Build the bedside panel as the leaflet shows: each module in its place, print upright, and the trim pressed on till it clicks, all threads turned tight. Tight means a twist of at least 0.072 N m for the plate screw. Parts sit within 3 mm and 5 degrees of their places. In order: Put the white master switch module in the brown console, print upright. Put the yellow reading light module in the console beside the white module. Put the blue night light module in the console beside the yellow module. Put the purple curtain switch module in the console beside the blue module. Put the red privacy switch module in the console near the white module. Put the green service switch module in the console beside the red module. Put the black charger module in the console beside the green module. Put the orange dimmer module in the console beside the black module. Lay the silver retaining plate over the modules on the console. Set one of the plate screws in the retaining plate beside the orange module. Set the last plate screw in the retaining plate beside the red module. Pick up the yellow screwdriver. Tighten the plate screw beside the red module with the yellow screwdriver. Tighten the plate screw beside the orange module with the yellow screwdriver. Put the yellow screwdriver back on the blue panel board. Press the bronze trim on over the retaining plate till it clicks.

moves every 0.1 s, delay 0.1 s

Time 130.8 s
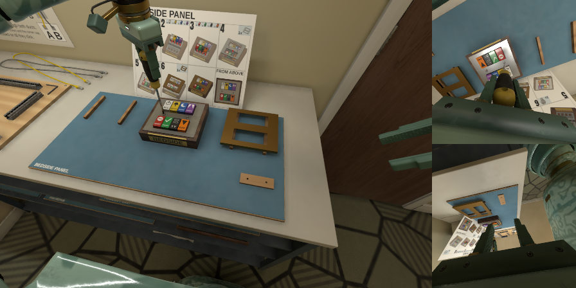C552 R571567295431571515479500402043e632558225 L458570361502600500451501587033e406527311 E512552

L500503500500558499500
L501503499500558500500
L501503499500558500500
L501503499500558499500
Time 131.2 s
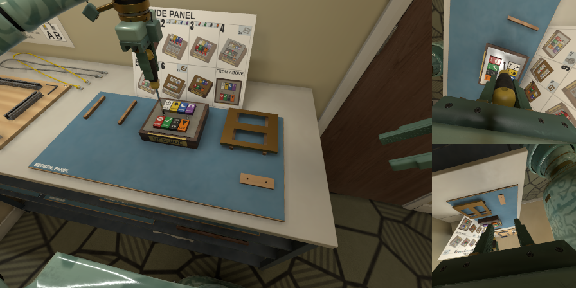C552 R571567295431571515479500402043e633558225 L458570361501600499524500597033e407531312 E512552

L500503499500558499500
L500503499500558499500
L500503499500557499500
L500503499500558499500e501509501
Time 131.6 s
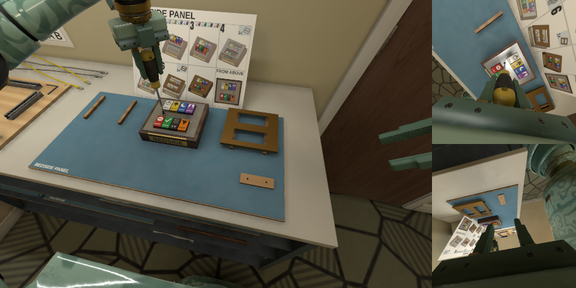C552 R571567295431571515479500402043e633558225 L458570361500600500589501545033e408537313 E512552

L500503499499558499500e500505500
L500503499499554500500e500502500
L500503499499534500500
hold
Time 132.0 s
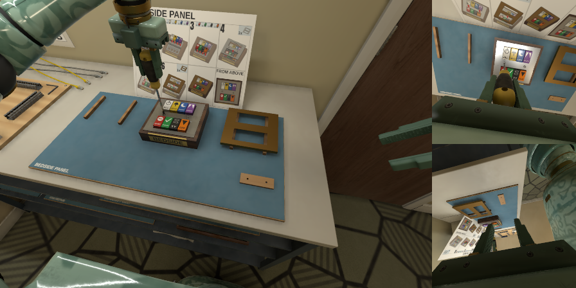C552 R571568295431571515478500402043e633558225 L458570361499600501594501465033e409539313 E512552

hold
hold
L500498499
L500494499499496499500
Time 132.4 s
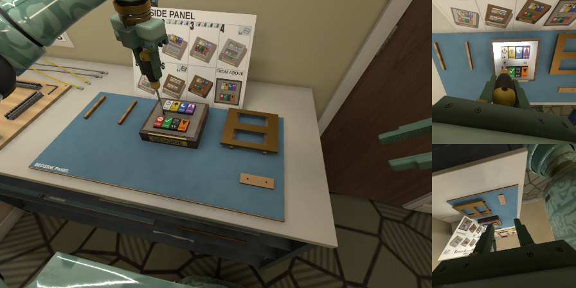C552 R571568295431571515479500402043e632558225 L458570361499600501589501455033e408539313 E512552

L501494499499477499500
L501496499500455500500
L501498500500445500500
L500499500500443500500
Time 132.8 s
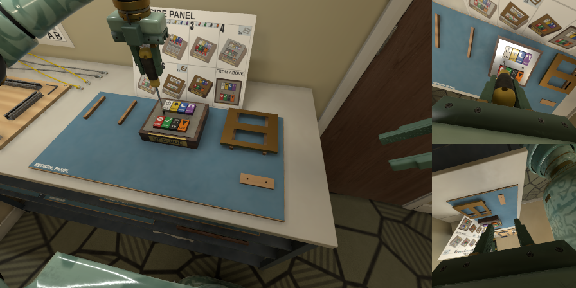C552 R571568295431571515479500402043e632558224 L458569360500600499600500509033e408534312 E512552

L500499500500443500500
L500499500500444500500
L500499500500444500500
L500499500500443500500
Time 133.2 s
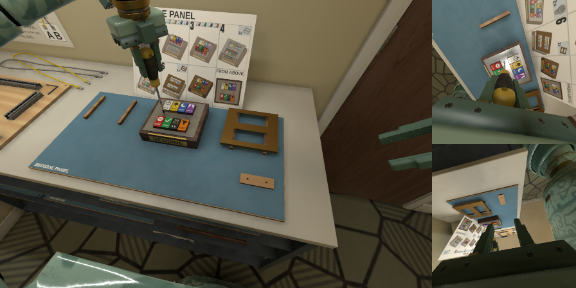C552 R571568295431571515479500402043e632558224 L458569361501600499559500581033e407527311 E512552

L500499500500443500500
L500499500500444500500
L500499500500443500500
L500499500500443500500
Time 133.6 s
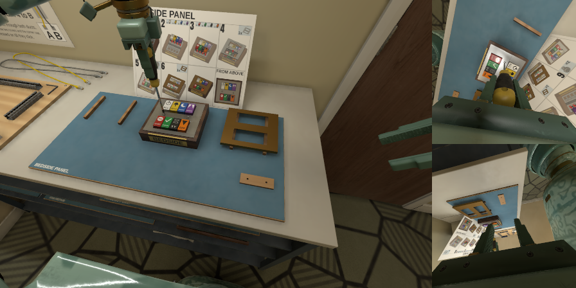C552 R571568295431571515479500402043e632558224 L459569361502600500477501597033e406522310 E512552

L499499500500443500500
L499499500500443500500
L499499500500443499500
L499499500500443499500e501483494
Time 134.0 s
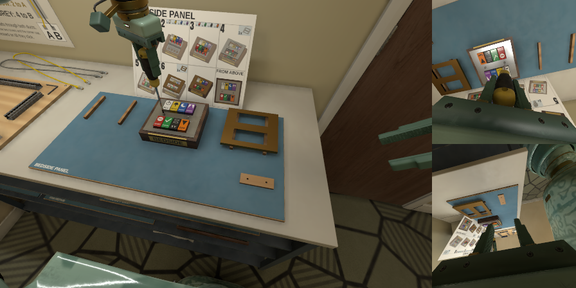C552 R571568295431571515479500402043e632558224 L458569361502600501417501555033e407517309 E512552

L499499500500444500500
L499499500500443500500
L499499499500443500500e502493498
L498499499500443500500e500498499
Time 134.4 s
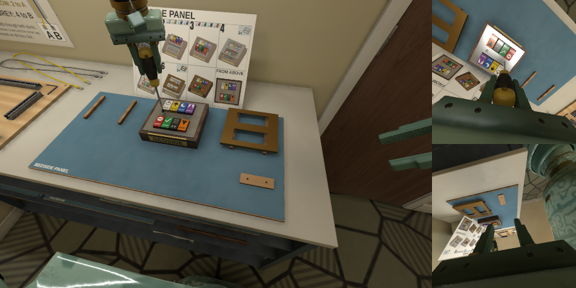C552 R571568294431571515479500402043e632558224 L458569361502600502404502474033e408510307 E512552

L499499499500443500500e499500499
L500499499500447499500
L500499499500467500500
L500499499500488500500
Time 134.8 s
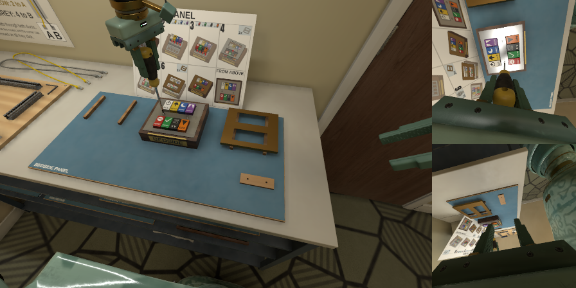C552 R571567294431571515479500402043e632558224 L458569361501600502453502412033e409508306 E512552

hold
hold
L499500499
L499501499
L500504499
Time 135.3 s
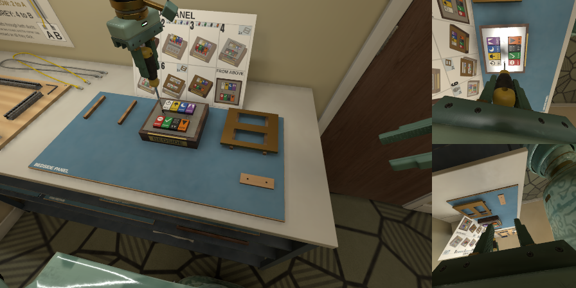C552 R571567294431571515479500402043e632558224 L458569361501600502455502411033e409508306 E512552

L500506500500504500500
L500505500500522500500
L500503500500542500500
L500503500500551500500
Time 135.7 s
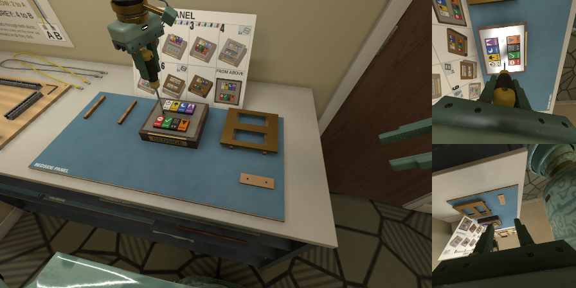C552 R571567295431571515479500402043e632558225 L458570361501600502443502418033e408510307 E512552

L500503500500553500500
L500503500500553500500
L500503500500554500500
L501503500500554500500
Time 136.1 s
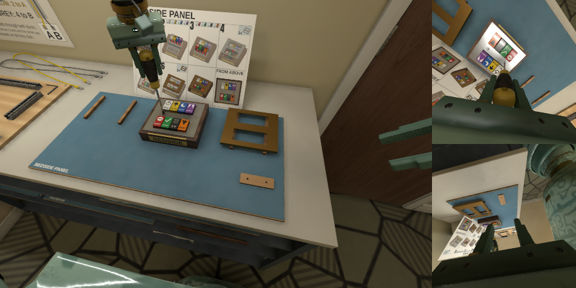C552 R571568295431571515479500402043e632558225 L458570361502600502402502481033e406517308 E512552

L501503500500554500500
L501503499500554500500
L501503499500553500500
L500503499500553500500
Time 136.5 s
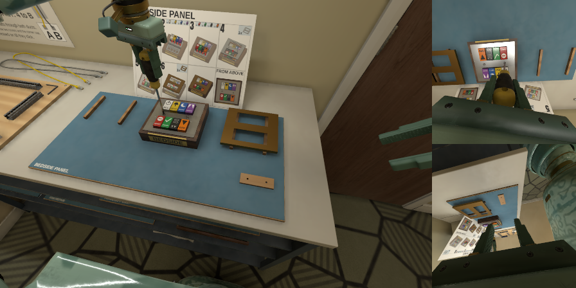C552 R571567295431571515479500402043e632558225 L458570361502600501424501565033e406524310 E512552

L500503499500554500500
L500503499500554500500
L500503499500554500500
L500503499500554500500
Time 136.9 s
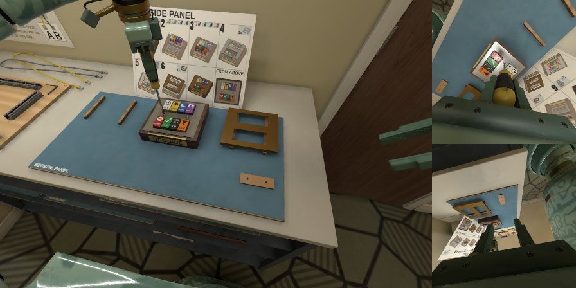C552 R571567295431571515479500402043e632558225 L458570361501600500493500600033e406529311 E512552

L500503499500554500500
L500503499500553499500
L500503499500550499500
L500503499500532500500
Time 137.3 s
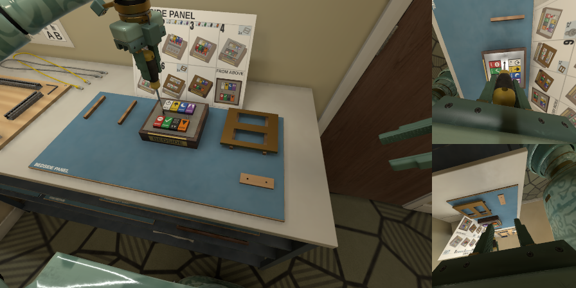C552 R571567295431571515479500402043e632558225 L458570361501600499558500581033e407533312 E512552

hold
hold
hold
L500495500
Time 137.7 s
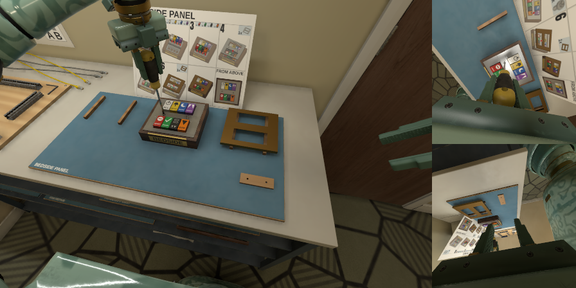C552 R571567295431571515479500402043e632558225 L458570360500600500578500563033e407535312 E512552

L501487500499500499500
L504483499500489500500
L506485497501475500500
L508493497501462500500
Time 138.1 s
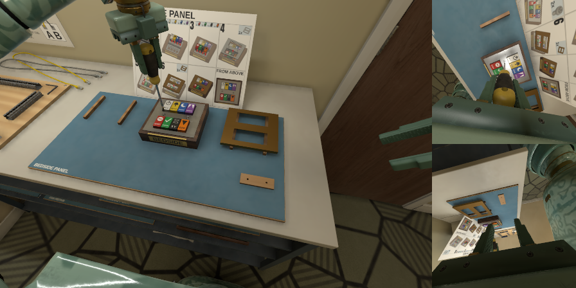C552 R571567294431571515479500402043e633558225 L459566360500600499570500571033e408532312 E512552

L510498499501454500500
L511500499500451501500
L511500498500450500500
L511499498501449500500
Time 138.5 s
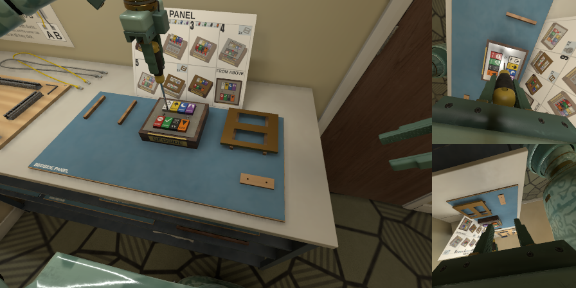C552 R571567294431571515479500402043e632558224 L464565359500600500509500600033e410525312 E512552

L510500498501449500500
L510500498501449500500
L509500498501450500500
L509499498501450500500
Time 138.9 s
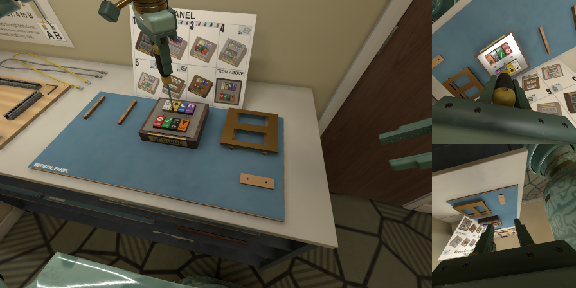C552 R571567294431571515479500402043e632558224 L468566359500600501437499578033e413519311 E512552

L509499498501450499500
L509499498501449499500
L509500498501449499500
L508500498501450499500
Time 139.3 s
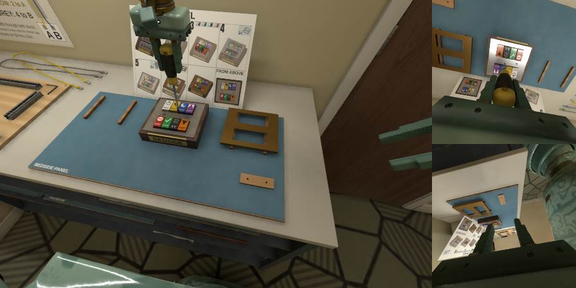C552 R571567294431571515479500402043e632558224 L473566358500600502400500504033e417511310 E512552

L508499497501450499500
L507499497501452499500
L507499497501456499500e506494499
L506500498500464499500
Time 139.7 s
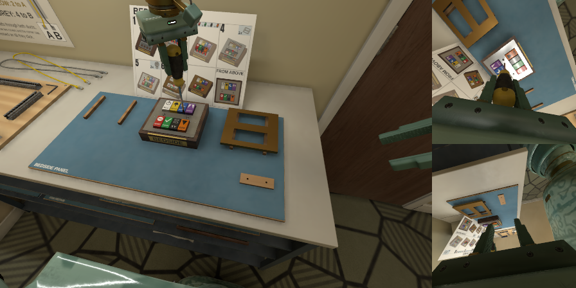C552 R571567294431571515479500402043e632558224 L476566357500600503422501437033e421506309 E512552

L504500498500475499500
L502499499501486500500
hold
L500499499
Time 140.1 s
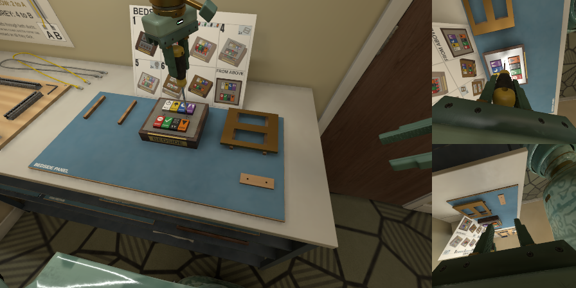C552 R571567294431571515479500402043e632558224 L477566357500600503440502420033e422505309 E512552

hold
L500500499
L500504499
L500508498499500500500
L500510499
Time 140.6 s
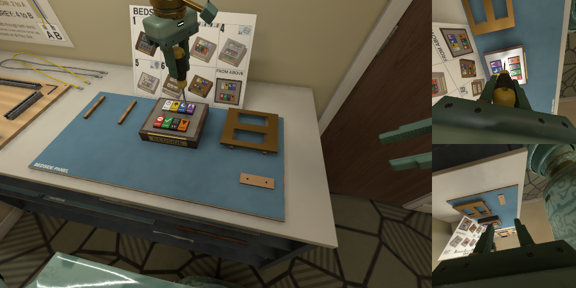C552 R571567294431571515479500402043e632558224 L478568356500600502440502420033e422505309 E512552

L500510499500504500500
L500506499500524500500
L500506499499545500500
L500506500499556500500
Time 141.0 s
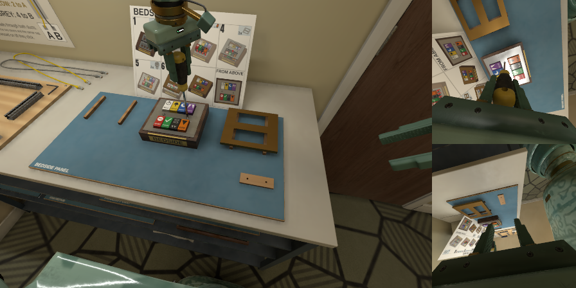C552 R571567295431571516479500402043e632558225 L478569357500600503423502437033e421507310 E512552

L500506500499558500500
L500506499499558500500
L500506499499557500500
L500506499499558500500
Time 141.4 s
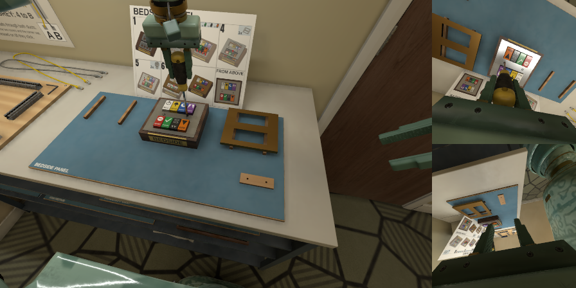C552 R571567295431571515478500402043e632558225 L478569356501600503401501516033e418515312 E512552

L500507499499558500500
L500507499499558500500
L500507499499558500500
L500507500498558500500
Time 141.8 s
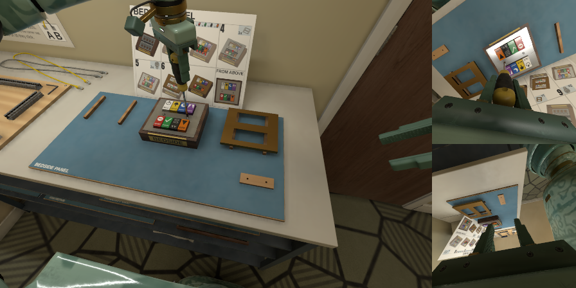C552 R571567295431571515479500402043e632558225 L478569356502600502448500585033e417522314 E512552

L500507499498558500500
L500507499499558500500
L500507499499558500500
L500507499499558500500
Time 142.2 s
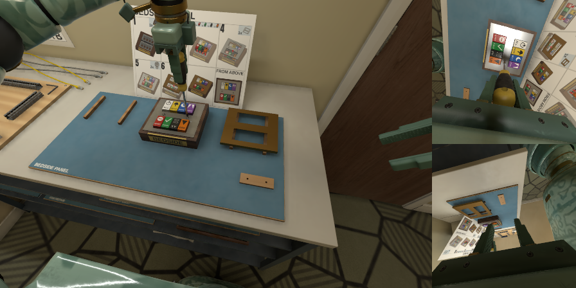C552 R571567295431571515479500402043e632558225 L478569356501600500540500592033e419530316 E512552

L500507499499558500500
L500507499499558500500
L500506499498557499500
L500506499498558499500
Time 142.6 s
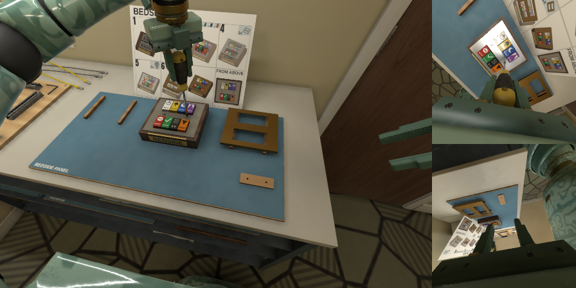C552 R571567295431571515479500402043e632558225 L478569356500600500592500539033e420535317 E512552

L500507499499558500500e503512501
L500507499499558500500e500505500
L500507500498554499500e499503500
L500507500498534499500e499503500
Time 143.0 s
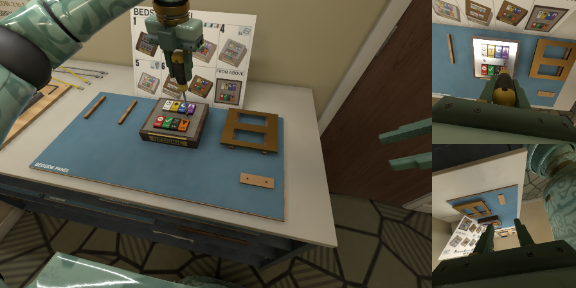C552 R571567295431571516478500402043e633558225 L478569357499600501586502449033e422538317 E512552

L501507500498513499500
L501507499499503499500
hold
hold
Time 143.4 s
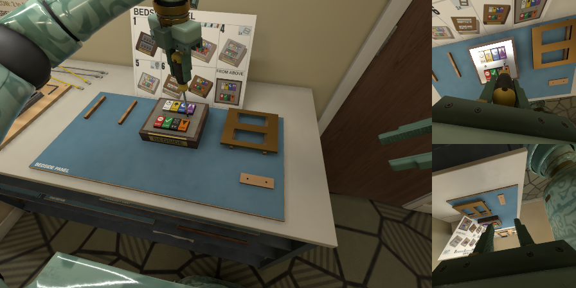C552 R571568295431571516479500402043e633558225 L478570357498600501580502440033e422538317 E512552

L500500500
L500495499499496499500
L501493499499476499500
L500495499500455500500
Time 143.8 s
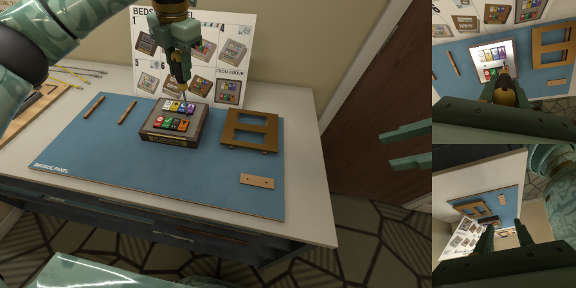C552 R571567294431571515479500402043e633558224 L478568356499600499588500453033e421535317 E512552

L500498499500445500500
L500499500501444500500
L500499500501443500500
L500499499500443500500
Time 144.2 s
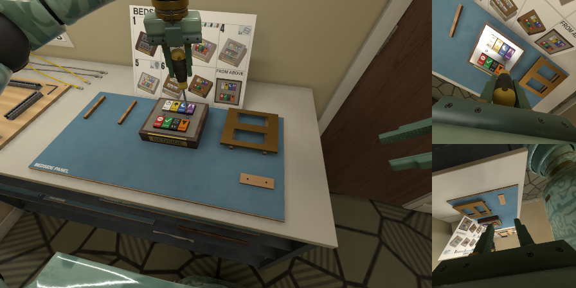C552 R571568295431571515479500402043e632558224 L478568356500600499594500533033e420528315 E512552

L499499499500443499500
L499499500500443499500
L500499500500443500500
L500499500500443500500
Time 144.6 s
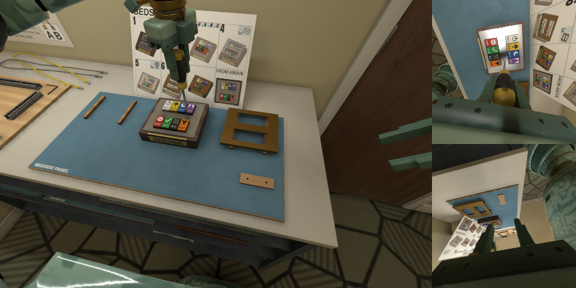C552 R571568295431571515479500402043e633558224 L478568356502600499536500593033e418521314 E512552

L500499500500444500500
L500499499500443500500
L500499499500443500500
L500499500500443500500
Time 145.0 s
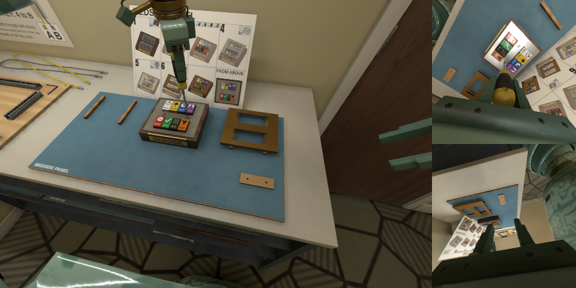C552 R571568295431571515479500402043e633558224 L478568356502600500463500593033e419516313 E512552

L499499500500443500500
L499499500500443499500
L499499500500443499500
L499499500500444500500e504491497
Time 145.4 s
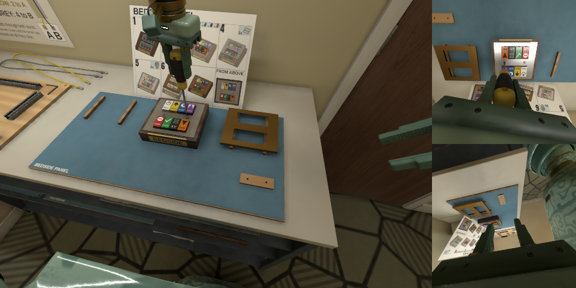C552 R571568295431571515479500402043e633558224 L478568356502600502403502523033e420508310 E512552

L500499500500443500500e503496499
L500500499500443500500e502499500
L500499499500443500500e501500500
L499499499500448500500
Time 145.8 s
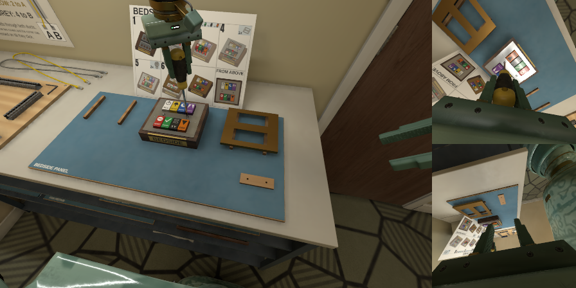C552 R571567294431571515479500402043e632558224 L478568356500600502413501450033e421506309 E512552

L500499500500467500500
L500499500
hold
L499499499501500500500
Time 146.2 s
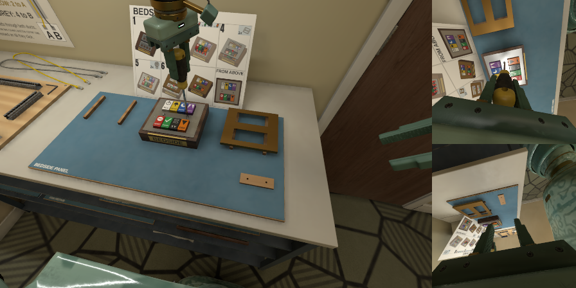C552 R571567294431571515479500402043e632558224 L478568356500600502440501420033e422505309 E512552

hold
L500499499500500500500
hold
L500500500
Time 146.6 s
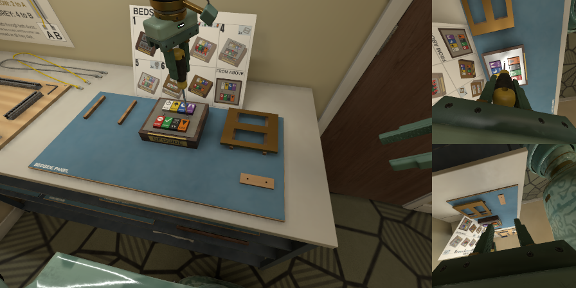C552 R571567294431571515479500402043e632558224 L478568356500600502440502420033e422505309 E512552

hold
L500501499
L500505499
L500508500500504500500
